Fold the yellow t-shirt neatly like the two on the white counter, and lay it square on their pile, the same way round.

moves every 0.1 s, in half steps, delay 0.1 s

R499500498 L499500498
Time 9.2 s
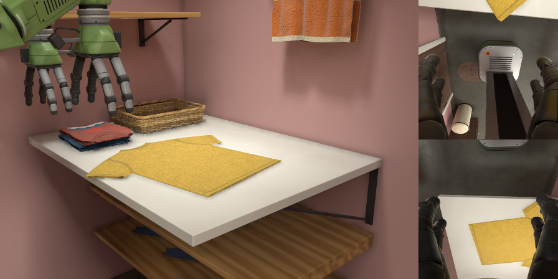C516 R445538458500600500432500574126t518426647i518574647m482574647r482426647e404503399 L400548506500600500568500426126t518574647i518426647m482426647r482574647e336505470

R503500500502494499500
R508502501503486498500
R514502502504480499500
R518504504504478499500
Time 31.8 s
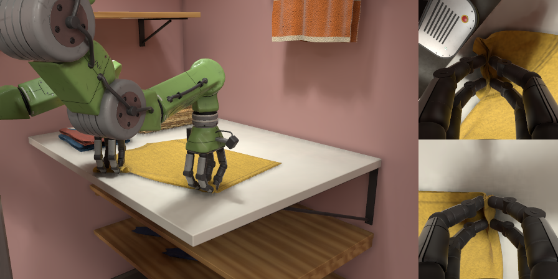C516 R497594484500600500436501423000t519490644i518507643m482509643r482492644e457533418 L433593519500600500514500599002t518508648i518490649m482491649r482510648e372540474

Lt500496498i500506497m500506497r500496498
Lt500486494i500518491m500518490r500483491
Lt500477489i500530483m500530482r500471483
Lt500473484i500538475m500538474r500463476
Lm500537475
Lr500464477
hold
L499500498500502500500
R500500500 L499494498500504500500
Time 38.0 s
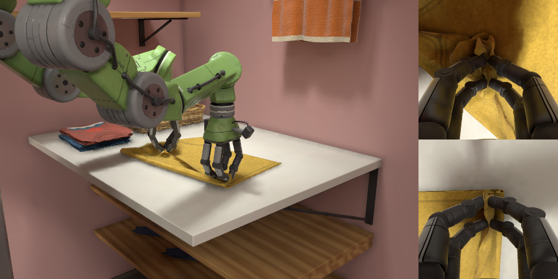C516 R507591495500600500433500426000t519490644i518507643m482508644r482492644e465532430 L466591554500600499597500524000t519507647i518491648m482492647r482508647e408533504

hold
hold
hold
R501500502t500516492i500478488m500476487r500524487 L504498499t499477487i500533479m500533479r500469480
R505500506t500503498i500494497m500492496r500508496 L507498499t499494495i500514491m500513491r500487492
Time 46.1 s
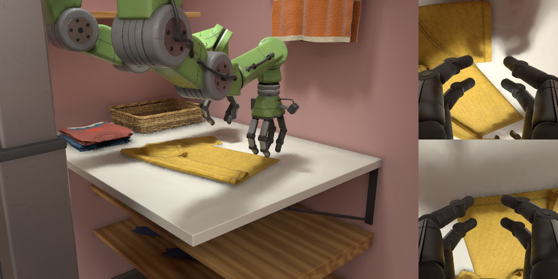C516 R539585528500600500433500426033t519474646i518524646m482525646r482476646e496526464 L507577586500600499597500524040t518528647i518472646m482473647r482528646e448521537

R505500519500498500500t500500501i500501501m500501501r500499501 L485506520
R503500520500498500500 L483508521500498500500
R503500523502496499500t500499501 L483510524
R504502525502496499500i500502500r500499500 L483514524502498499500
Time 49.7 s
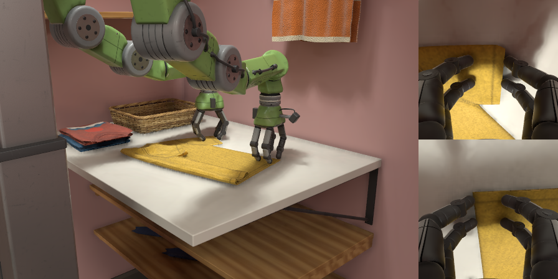C516 R542594540500600500438500422035t519475647i518526646m482525646r482475647e501523474 L500593597500600500596500528039t518528647i518472647m482473647r482528646e446524542

hold
R498502497t500506500i500496501m500496501r500505500 Lt500495500i500505500m500505500r500495500
R495502494 L495506497
R494502492t500506500i500495500m500495500r500505500 L492506496t500495500i500505500
R494504492t500506500i500494500m500494500r500506500 L491504495t500495500i500505500m500505500r500495500
R495504494t500506500i500494500m500495500r500505500 L491504495t500495500i500505500m500504500
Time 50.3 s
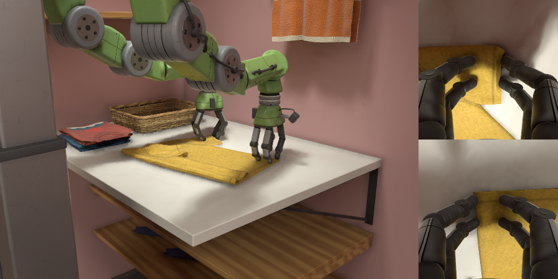C516 R541593539500600500438500422024t519481647i518521647m482521647r482480647e500524473 L499593597500600500596500528030t518522647i518477646m482477646r482523646e445524542

R495502494t500506500i500495500m500495500r500506500 L491506495t500495500i500505500m500504500r500495500
R494504492t500506500i500495500m500495500r500506500 L491506495t500495500i500504500m500504500r500495500
R495504491t500506500i500495500m500495500r500506500 L491506495t500495500i500504500m500504500r500495500
R495504491t500506499i500496500m500495500r500506499 L489506496t500495500i500504501m500503501r500495500
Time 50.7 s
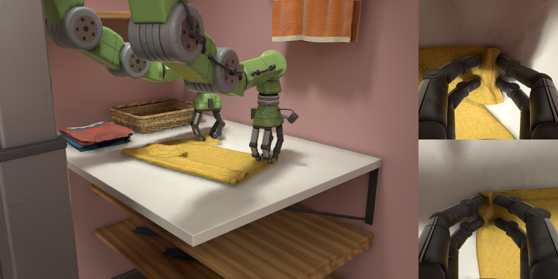C516 R540594538500600500438500422008t519490647i518514646m482514646r482487647e500525472 L498594596500600500596500528016t518515647i518483646m482483646r482517646e444525541

R494504492t500506499i500496500m500496500r500506499 L489504496t500495500i500503501m500503501r500495500
R495504494t500506500i500496501m500496501r500506500 L491504495t500495500i500503501m500503501r500495500
Rt500505500i500496500m500496500 L492506496t500495500i500504501m500503501r500495500
Rt500506499i500495500m500495500r500505500 L492506496t500495500i500504501m500503501r500495500
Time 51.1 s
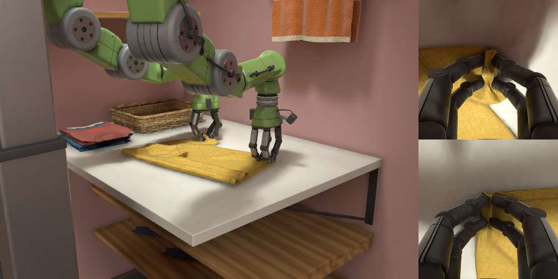C516 R539593537500600500438501422001t518494648i518511647m482510647r482492647e499525471 L496594596501600501596499528006t518510647i518488646m482488646r482512647e442526540

Rt500503499i500494500m500494500r500507500 Lt500495500i500504501m500504501r500495500
Ri500498499r500507499 Lt500494499i500505500m500504500r500495500
Rt500505498i500497499m500497499r500504498 L498506497t500495499i500506500m500505500r500494500
R499506496t500515493i500483492m500483491r500518490 Lt500498498i500502499m500506499r500493499
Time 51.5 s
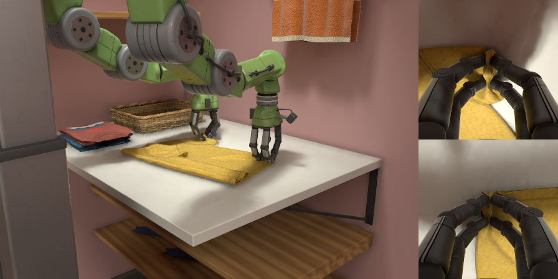C516 R539593537500600501438501422001t518494648i518511647m482509648r482493648e499525471 L496593596501600501596499528002t518508648i518490648m482491647r482509648e442526540

Rt500523488i500471484m500471483r500530482 Lr500492498
Rt500528482i500463476m500464476r500538474 Lt500492497i500509497m500508497r500490496
Lt500483492i500522490m500521489r500477488
Lt500475486i500533480m500532480r500466478
R498504497 Lt500472483i500537476m500536476r500463474
Lr500463475
Ri500464478 Li500536477
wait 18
Rt501527483
hold
hold
hold
R498502497 L496500495500496503500
R498500497498502501500 L496492495500492503500
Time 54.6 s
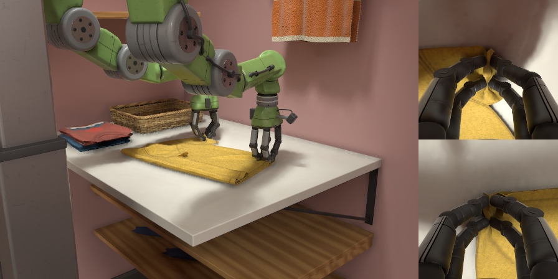C516 R539593537501600501438501422000t518496648i518509646m482508647r482494648e499525471 L496593596501600500596499528000t518507647i518491647m482491647r482507647e442526540

R498498497 L496484495500490500500
R498494497 L496478495500490500500
R496492495 L496472495500488500500
R496490495 L494470492500488500500
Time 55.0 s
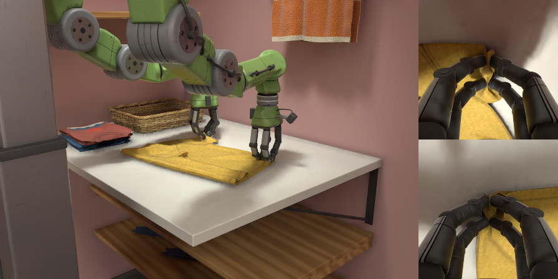C516 R539593537500600500437500422000t518496648i518509646m482508647r482494648e499525471 L495590596500600500594500535000t518507647i518491647m482491647r482507647e442526539

R499490496 L491468489500486500500
R499488496 L490468487500484500500
R495490494 L489466486498484501500
R494490492 L486464483498482501500
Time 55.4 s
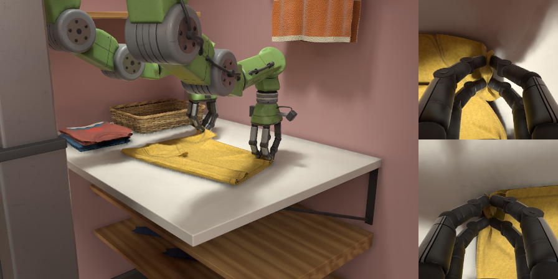C516 R539591536500600500437500422000t518496648i518509646m482508647r482494648e498525470 L493583593500600500589500546000t518507647i518491647m482491647r482507647e440525538

R494488492 L483466478501482502500
R495488494 L481468476501482502500
R493490491 L477470474498482501500
R493490491 L476470473498482501500
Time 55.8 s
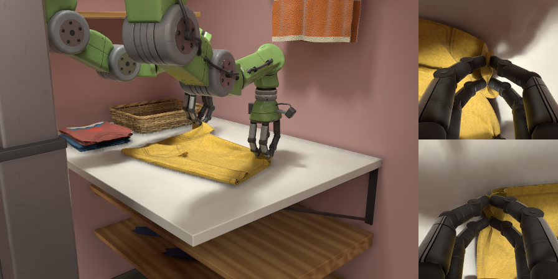C516 R538589535500600500437500422000t518496648i518509646m482508647r482494648e497525469 L490577589500600501583500556000t518507647i518491647m482491647r482507647e437526534

R493492491 L475474471500482500500
R493494491 L477478470500482500500
R493492491 L475482469498482501500
R491494489 L477484470498484501500
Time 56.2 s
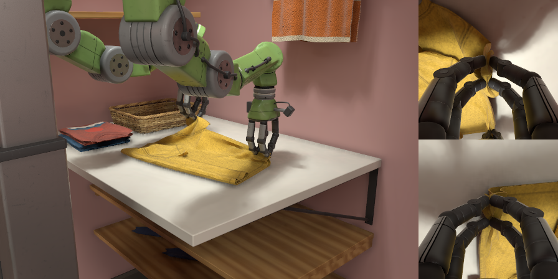C516 R536587533500600500437500422000t518496648i518509646m482508647r482494648e496526467 L486572584500600501575500566000t518507647i518491647m482492647r482507647e432527529

R491498489 L476488473498486501500
R494496492 L476490473498486501500
R494496492 L480494475498486501500
R494498492 L483494478500488500500
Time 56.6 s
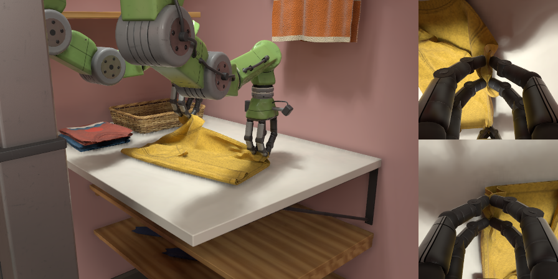C516 R535586532500600500437500422000t518496648i518509646m482508647r482494648e495526465 L481569578500600500568500574000t517507647i518491647m482492647r482507647e428527525

R495498491 L485496481500492500500
L488498484500494500500
L491500489
R499500498 L496498495498498501500
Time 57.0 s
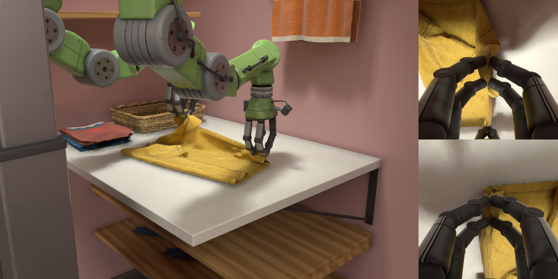C516 R534586530500600500437500422000t518496648i518509646m482508647r482494648e495526464 L478569575500600500563500578000t517507647i518491647m482492647r482507647e426528522

hold
hold
R499498498
Lt501473484
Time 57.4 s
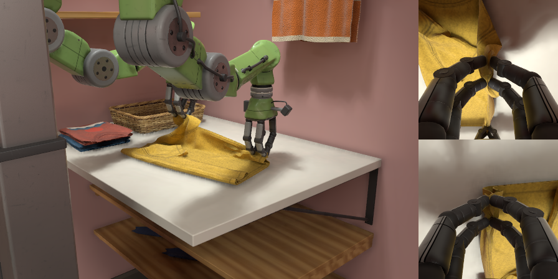C516 R534586531500600500437500422000t518496648i518509646m482508647r482494648e495526464 L478569574499600499563501578000t517507647i518491647m482492647r482507647e426527522

hold
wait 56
L498498497
R498496497 L495496494503496500500
R495494494500498500500 L491492489504494499500
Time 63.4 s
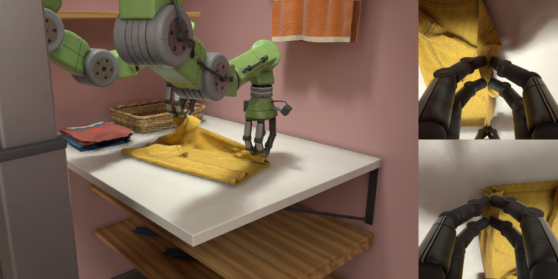C516 R534586531500600500437500422000t518496648i518509646m482509647r482494647e494526464 L478569574499600499563501578000t517507647i518491647m482492647r482507647e425528522

R494494492 L486494483502492499500
R493496491 L483498478500490500500
R491498489 L479502476500488500500
R491500489 L477504474500486500500
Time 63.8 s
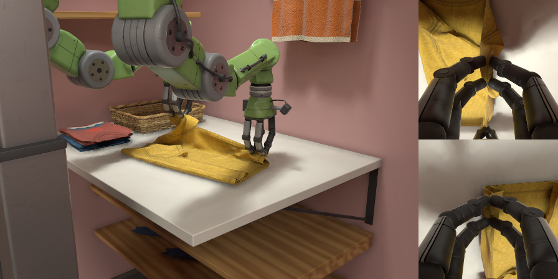C516 R533586529500600500438500422000t518496648i518509646m482509647r482494647e493527463 L475568571500600501558499582000t517507647i518491647m482492647r482507647e422529518

R491500489e498504497 L476506473500486500500e477498477
R491502489e494506492 L478508472500484500500
R490502487e494504489 L477512470500484500500
R489504486e493504488 L474516470498482501500
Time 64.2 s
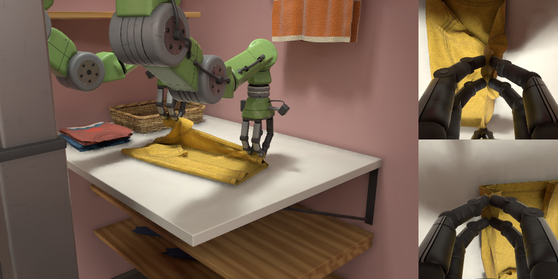C516 R532586527500600500438500422000t518496648i518509646m482509647r482494647e492528460 L471570565500600501548499587000t517507647i518491647m482492647r482507647e416530513

R490502487 L474516470498482501500
R490506487 L475520471500482500500
R491506489 L476524473500482500500
R491506489 L480526475500482500500
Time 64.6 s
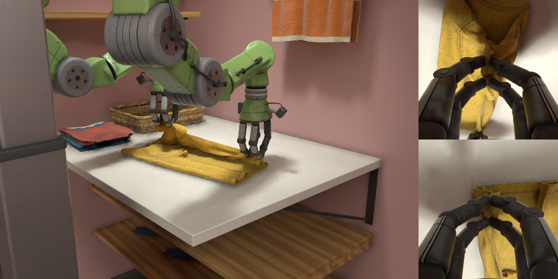C516 R530587525500600500438500422000t518496648i518509646m482509647r482494647e490529458 L465574560500600501537499593000t517507647i518491647m482492647r482507647e411533507

R491506489 L483528478500482500500
R493506491 L485528481500482500500
R493508491 L488528484500482500500
R494506492 L490526487500484500500
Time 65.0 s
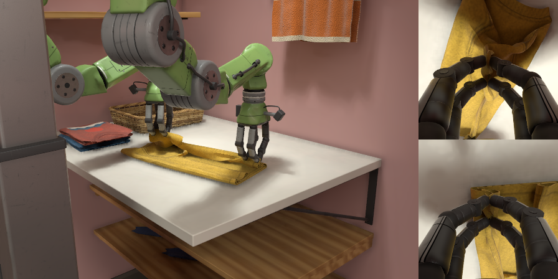C516 R528589523500600500438500422000t518496648i518509646m482509647r482494647e489530456 L462580555500600501525499597000t517507647i518491647m482492647r482507647e407536504

R495506494 L491526492500486500500
R496506495 L494524492500486500500
R496506495 L495522494500486500500
R496504495 L496520495500488500500
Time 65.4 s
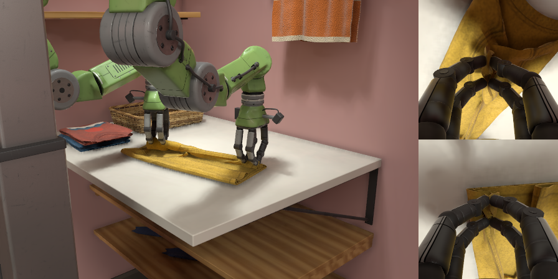C516 R527590522500600500438500422000t518496648i518509646m482509647r482494647e489530455 L461585554499600501514499599000t517507647i518491647m482492647r482507647e405538502

R498504497 L498516497500490500500
R498504497 L499514498502492499500
hold
hold
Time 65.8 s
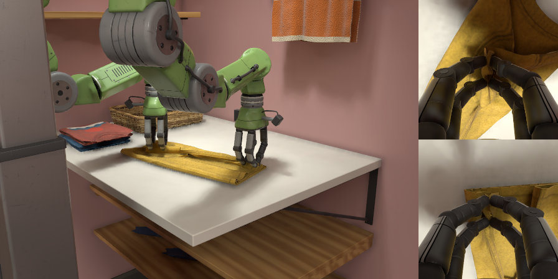C516 R527591521500600500438500422000t518496648i518509646m482509647r482494647e488531455 L461589553500600501508499600000t517507647i518491647m482492647r482507647e405539502

hold
R498498497t501523486i500469481m500469480r500532479 L496498495t501477486i500531481m500531481r500468479
R496496495t501503495i500489493m500489492r500510492 L497498492t501496495i500511493m500510493r500489492
R496496495t501482499i500514500m500515499r500483499 L498496491t501518499i500485499m500485499r500516498
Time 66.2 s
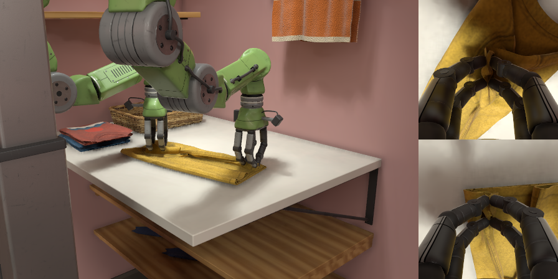C516 R527591521500600500438500422000t518495647i518509646m482509647r482494647e488531455 L460589553500600501508499600001t517508647i518491646m482492646r482508647e404539501

R496496495t501476500i500524501m500524500r500473500 L498496491t501522500i500476500m500475500r500525499
R496496495t500472500i500528502m500528501r500470501 L498496491t501526500i500471501m500472501r500528500
R496498495t500485500i500516501m500516501r500483501 L498496491t500513500i500484501m500484501r500517501
R496498495i500506500m500505500r500494500 L499496493i500495500m500495500r500506500
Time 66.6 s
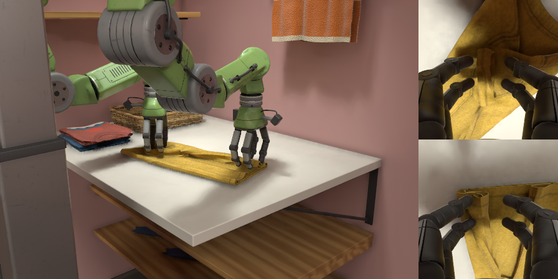C516 R526590520500600500438500422050t518466646i518533647m482533647r482467647e488531454 L460588551500600501507499600051t518534646i518467646m482467646r482533646e403539500

R495496494t500501500 L498496491t500499500
R494494492t500501500i500499500 L497496487r500499500
R494494492 L498496484
R494494492 L498498481
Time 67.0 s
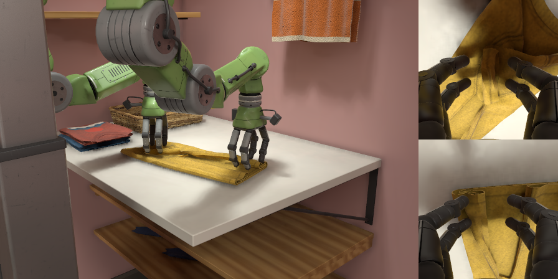C516 R525590519500600500438500422050t518467647i518533647m482533647r482466647e487531453 L460588549500600501508499600050t518533646i518467646m482466646r482534646e402539500

R493494491 L498498481
R493496491 L498498481
R494494492 L498496481
R494494492 L496496482
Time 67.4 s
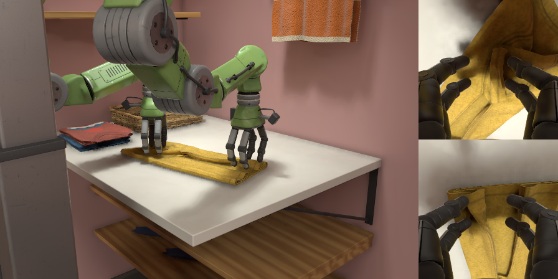C516 R524589518500600500438500422050t518467647i518533647m482533647r482466647e486531451 L460587546500600501507499600050t518533646i518467646m482466646r482533646e400539498

R493494491 L496496482
R493494491 L498498481
R494494492 L498498481
R493494491 L498496481
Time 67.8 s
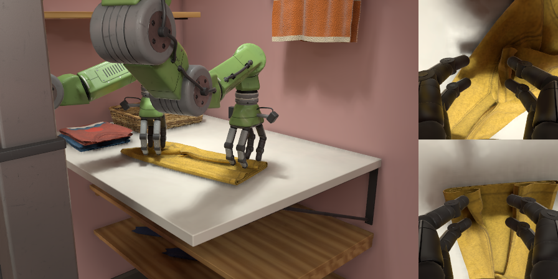C516 R523588516500600500438500422050t518467647i518533647m482533647r482466647e485531449 L459587542500600501507499600050t518533646i518467646m482466646r482533646e398538498

R493496491 L498496484
L497498490
hold
R499498498
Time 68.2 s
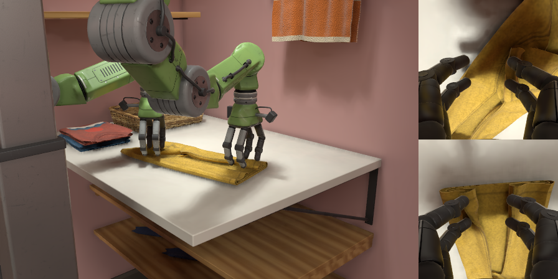C516 R522587515500600500438500422050t518467647i518533647m482533647r482466647e484531448 L459586540500600501508499600050t518533646i518467646m482466646r482533646e397538497

hold
R500498500 L500498500
R502494503497500502500 L505494506496500501500
R505490506492500506500 L510490513493498501500
R510488510491500507500 L511490517490498500500
R510490510489500509500 L512490519490498500500
